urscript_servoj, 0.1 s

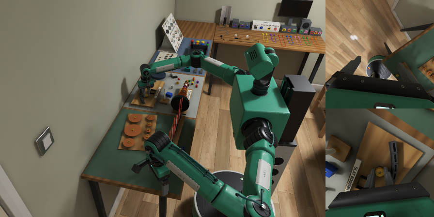R joints 85 51 -95 69 -90 81 -101, 693 -458 45, 0 0 -100, 88 48 0, 24. L joints 119 74 -100 106 103 -105 66, 499 455 284, 0 0 -100, 55 -84 0, 110. Torso joints 575. Base. Camera 424 1045 1116, 8 -78 -62, -99 -10 1
servoj([1.4918, 0.8933, -1.6532, 1.2003, -1.5675, 1.4195, -1.7662]) # right
rq_move(199) # right
servoj([2.0818, 1.2959, -1.7507, 1.8441, 1.7900, -1.8316, 1.1460]) # left
rq_move(0) # left
set_torso([0.575])
set_base([0.000, 0.000, 0.0000])

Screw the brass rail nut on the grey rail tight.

servoj([1.4968, 0.8923, -1.6586, 1.1989, -1.5614, 1.4203, -1.2614]) # right
rq_move(255) # right
servoj([2.0837, 1.2951, -1.7496, 1.8427, 1.7915, -1.8342, 1.1460]) # left
set_torso([0.574])
set_base([0.000, 0.000, 0.0003])
